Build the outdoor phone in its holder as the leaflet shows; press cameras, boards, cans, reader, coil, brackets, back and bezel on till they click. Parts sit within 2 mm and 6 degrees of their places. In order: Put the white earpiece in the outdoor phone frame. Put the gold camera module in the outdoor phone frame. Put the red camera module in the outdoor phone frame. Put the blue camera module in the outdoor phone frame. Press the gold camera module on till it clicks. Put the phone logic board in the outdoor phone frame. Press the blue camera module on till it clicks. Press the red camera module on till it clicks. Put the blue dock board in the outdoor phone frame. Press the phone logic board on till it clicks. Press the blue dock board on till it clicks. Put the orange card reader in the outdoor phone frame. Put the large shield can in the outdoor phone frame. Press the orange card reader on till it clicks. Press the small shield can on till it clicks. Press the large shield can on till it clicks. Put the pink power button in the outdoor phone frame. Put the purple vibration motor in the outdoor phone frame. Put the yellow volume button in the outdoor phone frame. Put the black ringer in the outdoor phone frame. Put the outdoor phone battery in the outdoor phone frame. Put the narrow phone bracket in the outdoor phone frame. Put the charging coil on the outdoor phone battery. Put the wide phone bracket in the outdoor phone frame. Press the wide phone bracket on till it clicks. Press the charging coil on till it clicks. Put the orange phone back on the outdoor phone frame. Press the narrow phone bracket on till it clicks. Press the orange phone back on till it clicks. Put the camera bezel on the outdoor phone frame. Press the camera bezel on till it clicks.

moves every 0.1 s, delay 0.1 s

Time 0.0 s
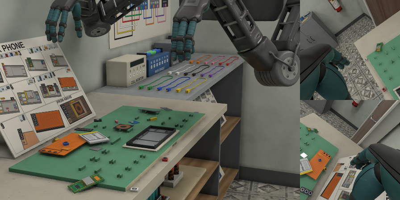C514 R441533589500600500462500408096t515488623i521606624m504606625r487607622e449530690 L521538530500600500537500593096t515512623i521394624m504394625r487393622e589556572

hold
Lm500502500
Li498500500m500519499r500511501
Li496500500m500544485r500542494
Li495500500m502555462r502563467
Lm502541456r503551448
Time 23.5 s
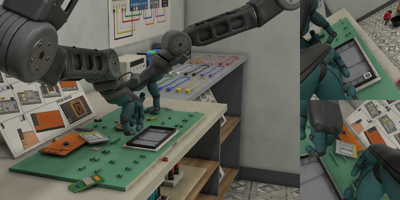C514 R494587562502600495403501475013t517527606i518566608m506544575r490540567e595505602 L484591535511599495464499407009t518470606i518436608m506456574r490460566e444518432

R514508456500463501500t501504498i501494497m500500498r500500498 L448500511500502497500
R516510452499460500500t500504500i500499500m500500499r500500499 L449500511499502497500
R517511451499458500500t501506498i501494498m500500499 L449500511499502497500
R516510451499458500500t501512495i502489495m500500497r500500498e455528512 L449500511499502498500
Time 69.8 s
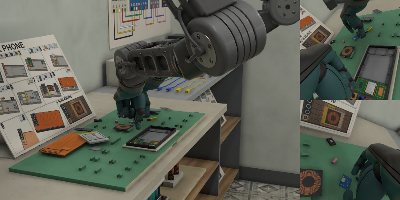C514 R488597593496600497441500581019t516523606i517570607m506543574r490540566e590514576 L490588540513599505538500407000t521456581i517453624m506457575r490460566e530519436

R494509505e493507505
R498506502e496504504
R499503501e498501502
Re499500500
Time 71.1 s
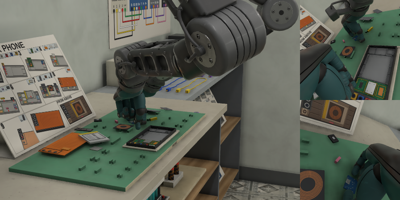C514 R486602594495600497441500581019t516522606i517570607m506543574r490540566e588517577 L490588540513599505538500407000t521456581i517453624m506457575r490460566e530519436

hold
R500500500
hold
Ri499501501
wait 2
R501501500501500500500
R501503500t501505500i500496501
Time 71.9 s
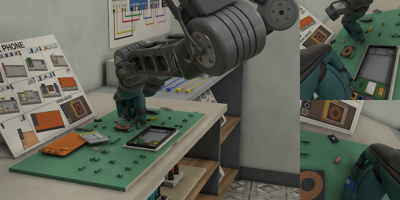C514 R486602594495600497441500581020t516522606i517570608m506543574r490540566e588517577 L490588540513599505538500407000t521456581i517453624m506457575r490460566e530519436

Ri501495500
R501504499
R501504498i501495500
R501503498500500499500t500502500i500495500
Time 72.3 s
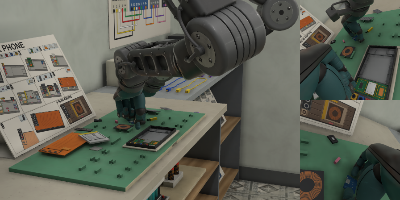C514 R486602595495600498441499581014t517526606i518567607m506543574r490540566e588517577 L490588541513599505538500407000t521456581i517453624m506457575r490460566e530519436

hold
Rt500499500i500499500
R501502499t501502499i501497499m500500497r500500498
Rr500500497
R501499498t500503499i500496499m500500497
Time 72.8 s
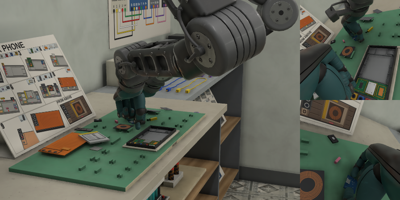C514 R486602595496600498441499581013t517527606i518566607m506544573r490540565e587517577 L490588541513599505538500407000t521456581i517453624m506457575r490460566e530519436

R501496499t500503499m500500497r500500497
R500491499m500500497r500500497
R500487500i501495498m500500497
R500488500m500500497r500500497
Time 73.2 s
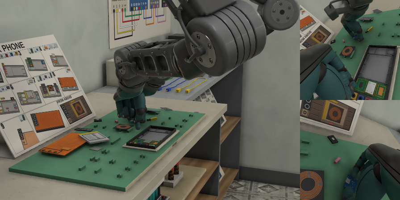C514 R486599594496600498441499581012t518527606i517566608m506544569r490540561e589516577 L490588540513599505538500407000t521456581i517453624m506457575r490460566e530519436

R500491500
Rm500500497r499501498
hold
hold
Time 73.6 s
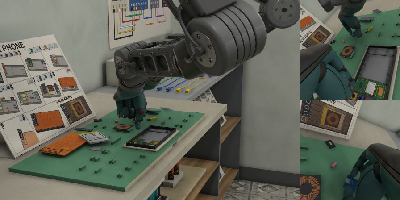C514 R486596594496600498441499581012t518527606i518566608m506544565r490541558e589515577 L490588540513599505538500407000t521456581i517453624m506457575r490460566e530519436

R501498499500494500500m500501499r500502499
R502497497500486500500
R505498495500476500500
R507500493500467500500e508481564
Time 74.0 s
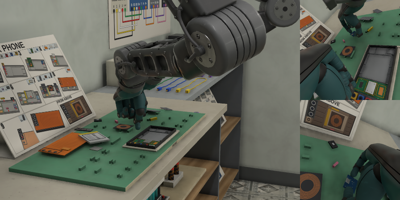C514 R487595593496600498431499572013t518527606i518566608m506544564r490543557e592513585 L490588540513599505538500407000t521456581i517453624m506457575r490460566e530519436

R508500492500459500500
R507499491499455500500
R507500489499453500500
R507500489499453500500
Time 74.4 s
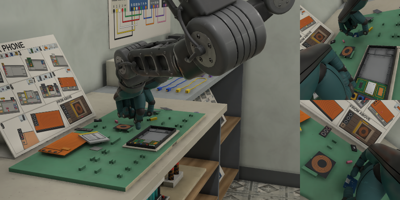C514 R490596590499600497402500522013t518527606i518566608m506545564r490543557e588502619 L490588540513599505538500407000t521456581i517453624m506457575r490460566e530519436

R508500489499453500500
R509500491499454499500e448474562
R508500493500460499500e455480544
R506500494499466500500e462486529
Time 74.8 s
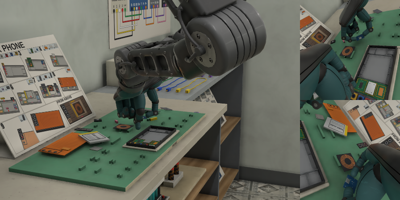C514 R494596585502600497410501457013t518527606i518566608m506545564r490543557e569492644 L490588541513599505538500407000t521456581i517453624m506457575r490460566e530519436

R506500493499469500500e467490521
R505500494499470500500e470494516
R505500493500470499500
R505499492500470499500
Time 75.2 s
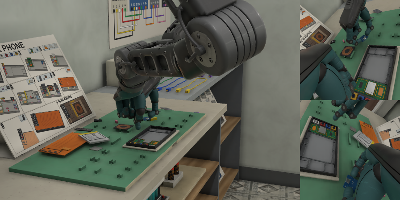C514 R496596583504600498437501423013t518527606i518566608m506545564r490543557e557490651 L490588540513599505538500407000t521456581i517453624m506457575r490460566e530519436

R506499490499465499500
R508500489499458499500
R508500487499454500500
R508500487500453500500
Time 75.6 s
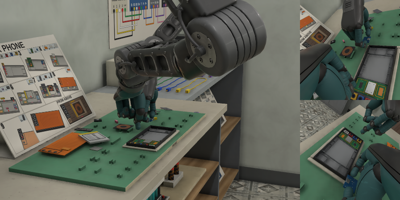C514 R499596580505600501485502401013t518527606i518566608m506545564r490543557e547493651 L490588540513599505538500407000t521456581i517453624m506457575r490460566e530519436

R509500487500453499500
R509499488500452499500
R508500488500452499500
R509500489501453500500
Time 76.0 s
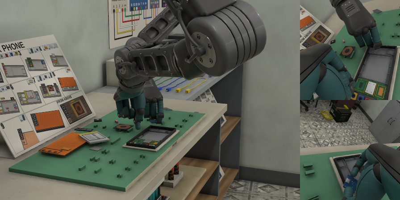C514 R503595575504600504550501413013t518527606i518566608m506545564r490543557e535503647 L490588540513599505538500407000t521456581i517453624m506457575r490460566e530519436

R508500489501457500500t499503498
R507501491501463500500
R504503494501473500500
R503506496501483500500
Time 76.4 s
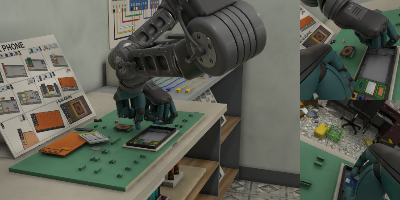C514 R506596571502600506589501455013t517527606i518566608m506545564r490543557e524509642 L490588540513599505538500407000t521456581i517453624m506457575r490460566e530519436

R502507498501492499500
R501505499500497499500
hold
hold
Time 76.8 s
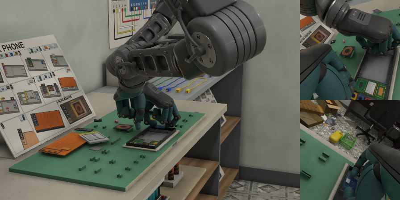C514 R507598570502600507594501465013t517527606i518566608m506545564r490543557e522511640 L490588540513599505538500407000t521456581i517453624m506457575r490460566e530519436

hold
R500502499
R500504499
hold
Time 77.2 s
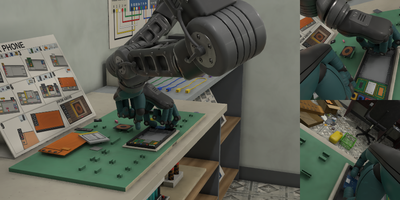C514 R507599570502600507594501465013t517527606i518566608m506545564r490543557e522512639 L490588540513599505538500407000t521456581i517453624m506457575r490460566e530519436

R501501500500500501500
hold
hold
hold
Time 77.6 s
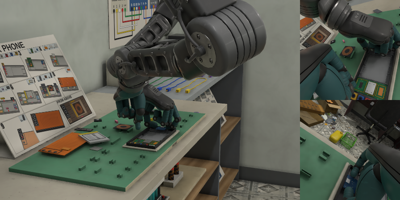C514 R507599570501600507594501465013t517527606i518566608m506545564r490543557e523512639 L490588540513599505538500407000t521456581i517453624m506457575r490460566e530519436

Rt499502499i501496499
Rt499501500i500499500
Rt500499500i500501500
Rt500497500i499503499
hold
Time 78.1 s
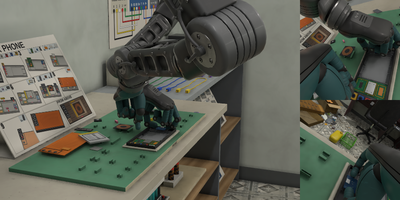C514 R507599570501600507594501465013t516527607i518566608m506545564r490543557e523512639 L490588540513599505538500407000t521456581i517453624m506457575r490460566e530519436

Rt500499500m500499504r500499504
Rm500499507r500498506
R500498500m500499507r500498507
R499493500m500500506
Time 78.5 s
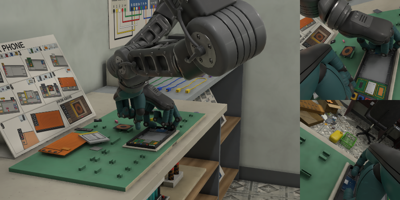C514 R507599570501600507594501465016t517525606i517569607m506543568r490542560e523512639 L490588540513599505538500407000t521456581i517453624m506457575r490460566e530519436

R493484500r500499503
R488478500
R489483499m500500501
R494493499
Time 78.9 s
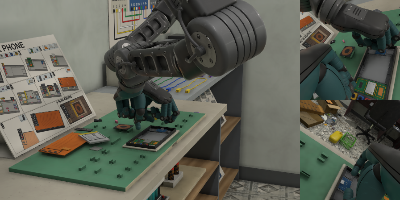C514 R504592570501600507594502465016t517525606i517569607m506543574r490540565e521510641 L490588540513599505538500407000t521456581i517453624m506457575r490460566e530519436

hold
hold
hold
R498498502500505500500
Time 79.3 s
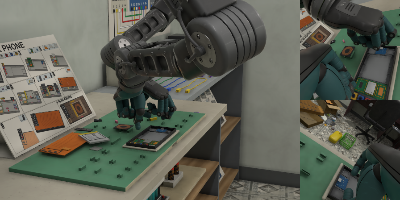C514 R503591570501600507594501465016t517525606i517569607m506543574r490540566e521510641 L490588540513599505538500407000t521456581i517453624m506457575r490460566e530519436

R495496504500512500500 L500500500500501500500
R491496507500523500500 L501503502500506500500
R488498510500531500500 L502507504500512500500
R485500512500538500500 L504512506500520500500
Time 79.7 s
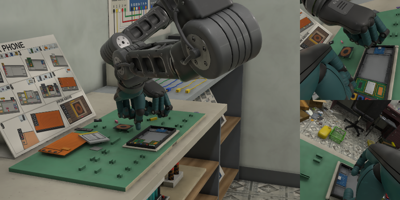C514 R500590572503600506579502439016t517525606i517569607m506543574r490540566e527506644 L491589541513599504530500405000t521456581i517453624m506457575r490460566e525521435

R483500513500542500500 L505514507500525500500
R482500514499544500500 L504514505500524500500
R482499514499544500500 L503511504500518499500
R483499513500543500500 L502508502500509499500
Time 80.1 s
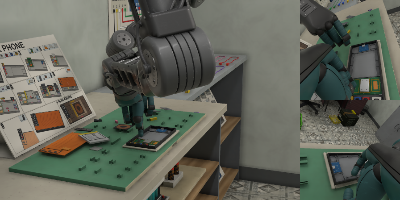C514 R493590577506600503529501404016t517525606i517569607m506543574r490540566e538499649 L492594543513599499499500400000t521456581i517453624m506457575r490460566e508529435

R483500513500543501500 L501506501
R483500513500544501500 L501507500
R484500513500543501500 L500508500500500500500
R485499512500540501500 L499508500
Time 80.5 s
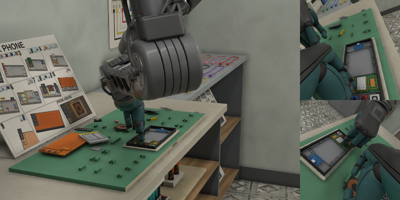C514 R486590583506600500468502405016t517525606i517569607m506543574r490540566e547493652 L493597544514599499497500400000t521456581i518454624m506457575r490460566e506530435

R487499510500535501500 L499509498
R490499507499526501500 L500509497
R494500504499516501500 Li499497501
R497500502500508500500
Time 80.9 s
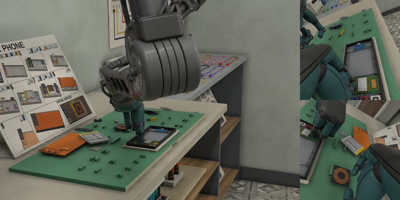C514 R481590586504600497434501424016t517525606i517569607m506543574r490540566e552491651 L492597544514599500497501400000t521456581i518456623m506457575r490460566e506530435

Li499496501
hold
Li499493502
R500500498500499501500t500501500 L500506496i498491503
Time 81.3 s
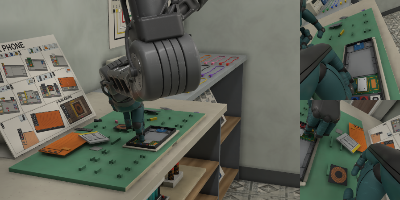C514 R481590587504600497433501426016t517525606i517569607m506543574r490540566e553491651 L492597544514599500497501400000t521457581i518457623m506457575r490460566e506530435

R496500492500494500500i500499500e491503501 L500501496
R491500485500487500500 L500496496
R482500476500478500500 L500494498i499493502
R478500468500470500500 L501494502i500498500
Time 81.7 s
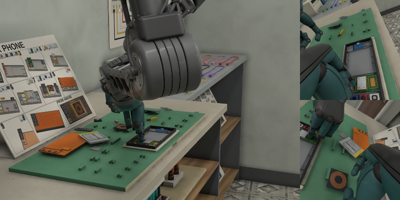C514 R477590581505600498446501416015t517526606i517568607m506543574r490540566e546495651 L492596543514599499497500400000t521456581i517448626m506457575r490460566e506529435

R473500460500464500500 L504494509i500503499
R471500457500461500500 L509494518i500502499
R470500456500459500500 L515496529
R470500456500459500500 L520499535e502509529
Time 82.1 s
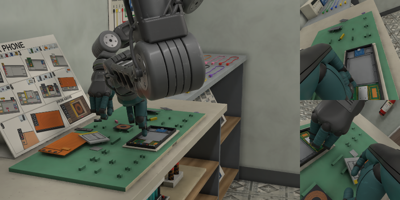C514 R466590564505600501498501400015t517526606i517568607m506543574r490540566e523509642 L496594550514599499497500400000t521456581i518454624m506457575r490460566e509531441

R470500455500459500500 L520500536i500498501e500508530
R470500455501459500500 L517500533i500498501
R471500455501459500500 L516501529
R471500456500460500500 L514503523
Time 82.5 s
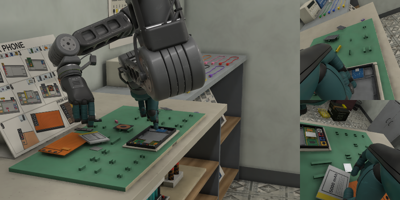C514 R453590546504600505555502416015t517526606i517568607m506543574r490540566e495515622 L504594564514599499497499400000t521456581i518452624m506457575r490460566e510533453

R473500459500463500500 L507504513
R477500464500468500500 L502506505
R484504474500477500500 L500507500
R490507485500486500500 L501507500
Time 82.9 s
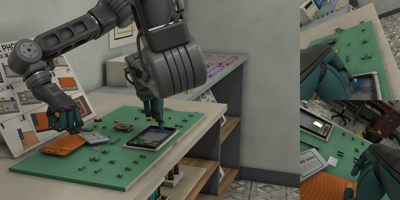C514 R443590531503600506586501449015t517526606i517568607m506543574r490540566e477513597 L505596568514599499497499400000t521456581i518452625m506457575r490460566e511534456

R496507494501494500500 L501508500
R498504498501498501500 L501510498
Li499496501
L501509496
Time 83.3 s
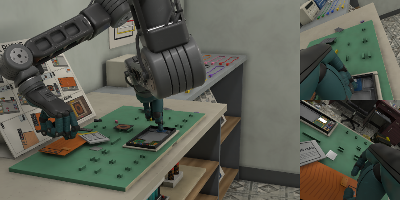C514 R442592530502600507589501454015t517526606i517568607m506543574r490540566e475513592 L505597569514599500497501400000t521456581i518456623m506457575r490460566e510534457

Li499496501
hold
R501501499 L501507495i499495502
R506505499499498500500 L501502495i499494502
R510510498499496500500 L501496496i499494502
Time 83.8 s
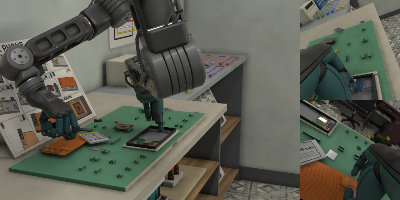C514 R443593530502600507589501455015t517526606i517568607m506543574r490540566e476513593 L505597568514599500497500400000t521457581i518455624m506457575r490460566e510534456

R510511499500496499500 L501494497i498493502
R507509499500497499500 L500493499i499496501
R503508500500498500500 L499492495i500498501
R502508500 L499489490i500499500
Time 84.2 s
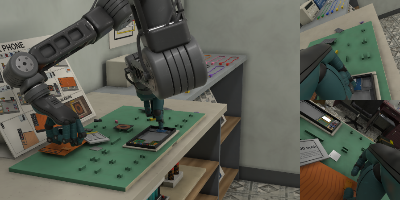C514 R446597529502600506591501459015t517526606i517568607m506543574r490540566e477514591 L506595567514599499497500400000t521456581i517452624m506457575r490460566e511534456

R501506499 L500491477i500499500
R500504500t501504500i501495500 L499494465
R499503500 L499495455
L499495452
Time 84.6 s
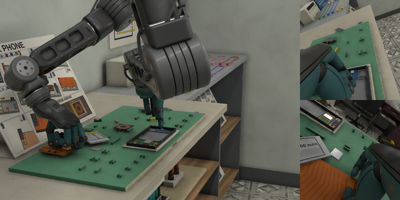C514 R446599530502600506591501459010t517529607i518565607m506543574r490540566e477515590 L505591554514599499497500400000t521456581i517452624m506457575r490460566e511531442

Rt500502500i500495500 L499495451i500501500e498482454
R501501500t500502500 L499495451e497479454
Rt500498500i499500500 L499495451e494476454
Rt500501499i500498499m500500499r500500499 L498496451
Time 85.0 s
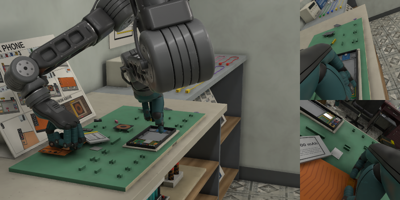C514 R446599529502600506591501459009t517529607i518562608m506543574r490540566e477515590 L505589533514599499497500400000t521456581i517452625m506457575r490460566e509522423

Rt500503498m500500497r500500497 L499496450
Ri500496499 L499495451
R500499500t500503499i501495499m500500497r500500497 L499495455
R500496500m500500497r500500497 L499496461
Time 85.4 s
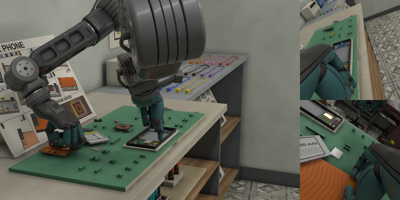C514 R446599529502600506591501459008t518530606i518563608m506543571r490540562e477515590 L504587513513599499497500400000t521456581i517452624m506457575r490460566e503509405

R500491500i501495498m500500497 L500497472
R500487500t500503498m500500497r500501497 L499499482
R500488501 L500499492
R500491501m500500497r500501498
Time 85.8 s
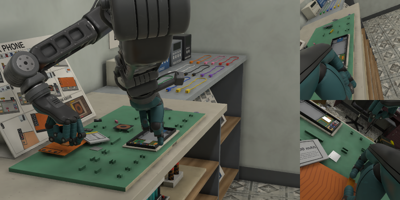C514 R446595529502600507591501459008t518530607i518562608m506543567r490541559e477514592 L504586505513599499497500400000t521456581i517452624m506457575r490460566e499502399

R500495500
Rm500501498r500501499 L500501500
hold
hold
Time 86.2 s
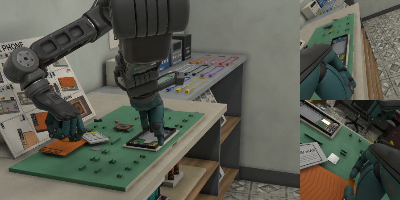C514 R446594529502600506591501459008t518530607i518562608m506544565r490542558e477514593 L504586504513599499497500400000t521456581i517452624m506457575r490460566e499502398

Li500499500
Lt500499508i499491503
Lt498508529i497472505
Lt496532542i498455502
Lt495551533i499455497
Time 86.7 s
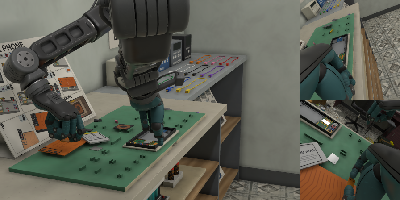C514 R446594529502600506591501459008t518530607i518562608m506544565r490542558e477514593 L504586504513599499497500400000t520458600i515434628m506457575r490460566e499502399

Lt496545515i500469495
Lt498528500
Li500494498
hold
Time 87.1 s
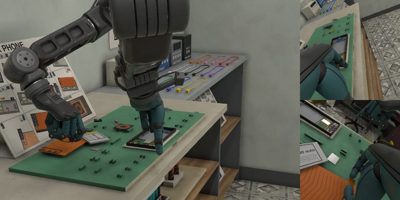C514 R446594529502600506591501459008t518530607i518562608m506544565r490542558e477514593 L504586504513599499497500400068t515509624i515396624m506457575r490460566e499502399

R501500500500501500500 Lt500495501i500505502
R507500501500506500500e504501512 Lt500496501
R516501504500513500500e512505524 Lt500493501
R529502508500522500500e526510539 L500499500t500495500i500505500
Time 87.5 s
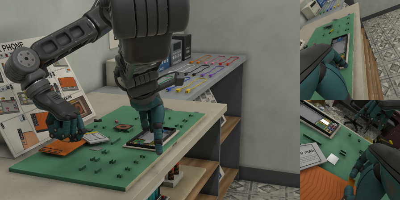C514 R448594530502600506589501454008t518530607i518562608m506544565r490542558e479515598 L504586504513599499497500400064t515507624i515400625m506457575r490460566e499502398

R540502509500530500500e540513549
R548502511500537500500 Lt500496500i500504500
R551502512500540500500 Lt500496500i500504500
R553503512499542500500 L500499501t500495500i500505500
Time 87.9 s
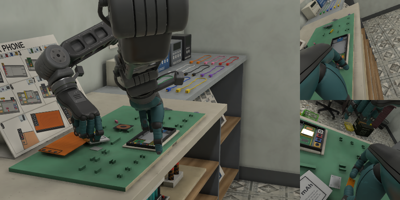C514 R465595534504600506560502420008t518530607i518562608m506544565r490542558e499520619 L504586504513599499497500400055t515501624i515405626m506457575r490460566e499501398

R553502511499542500500 Lt500495498i500507496
R554502512499542500500 L500499500t500495496i500507492
R553502512499541500500 Lt500494493i500508488
R548502510499536500500 Lt500491486i500503492
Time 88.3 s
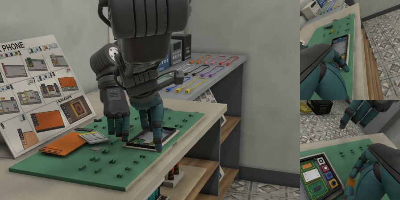C514 R487596538505600502504502400008t518530607i518562608m506544565r490542558e530518634 L504585504513599499497500400043t515494622i515415620m506457575r490460566e499501398

R539502508500530500500 L501499500t501489486i500504493
R525504506500521500500 Lt500496491i501504493
R515507504500513500500 Lt500496496i501505495
R506507502 Lt500497498i501504497
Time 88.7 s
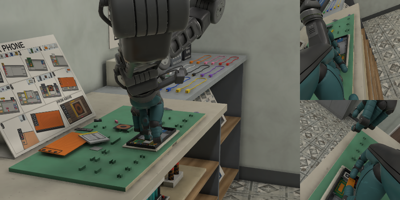C514 R501597541505600499468501405008t518530607i518562608m506544565r490542558e548515635 L504585504514599499497500400030t516484608i515421610m506457575r490460566e499501398

L499499500i500504500
R500502500 Li500502499
Lt500497500i500504499m500500497r500500498
Lt500501500i500501499m500500499r501500500
